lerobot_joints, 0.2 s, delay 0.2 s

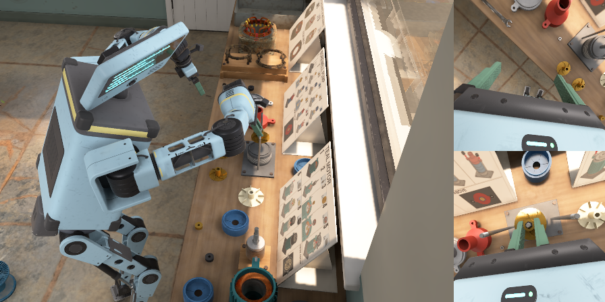R joints 122 2 -102 73 -107 85 100, 612 -4 151, 40 -21 -89, -46 -89 0, 20. L joints 105 61 -62 130 -101 100 67, 449 276 232, 35 2 -94, 6 -100 0, 110. Torso joints 418. Base. Camera -12 -1265 1360, 26 68 -68, 93 -36 0
{"right_j1.pos": 121.9, "right_j2.pos": 1.9, "right_j3.pos": -102.1, "right_j4.pos": 72.5, "right_j5.pos": -107.1, "right_j6.pos": 84.9, "right_j7.pos": 100.3, "right_grip.pos": 18, "left_j1.pos": 104.8, "left_j2.pos": 61.4, "left_j3.pos": -61.9, "left_j4.pos": 129.9, "left_j5.pos": -101.4, "left_j6.pos": 100.4, "left_j7.pos": 67.2, "left_grip.pos": 100, "t1.pos": 417.8, "forward.pos": 0.0, "left.pos": 0.0, "turn_left.pos": 0.0}

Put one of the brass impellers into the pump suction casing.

{"right_j1.pos": 117.4, "right_j2.pos": 1.2, "right_j3.pos": -104.6, "right_j4.pos": 71.6, "right_j5.pos": -110.4, "right_j6.pos": 81.7, "right_j7.pos": 102.2, "right_grip.pos": 0, "left_j1.pos": 104.8, "left_j2.pos": 61.4, "left_j3.pos": -61.9, "left_j4.pos": 129.9, "left_j5.pos": -101.4, "left_j6.pos": 100.4, "left_j7.pos": 67.2, "left_grip.pos": 100, "t1.pos": 417.9, "forward.pos": 0.0, "left.pos": 0.0, "turn_left.pos": 0.0}
